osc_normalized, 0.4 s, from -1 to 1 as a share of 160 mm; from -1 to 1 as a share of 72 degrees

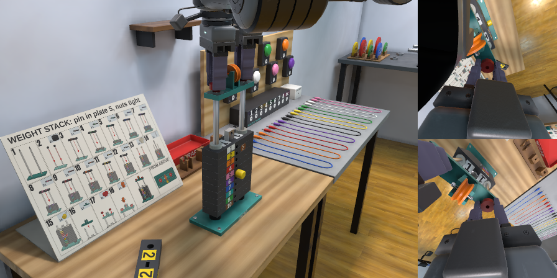R 206 -57 370, 0 0 -100, 81 -59 0, 30. L 205 60 370, 0 0 -100, -81 58 0, 30. Base. Camera -255 704 577, 55 -74 -40, -80 -60 0

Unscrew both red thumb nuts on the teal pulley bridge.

[0.003, -0.003, 0.001, 0.000, 0.000, 0.658, 1.00, -0.001, 0.002, 0.001, 0.000, 0.000, 0.657, 1.00, 0.000, 0.000, 0.000]
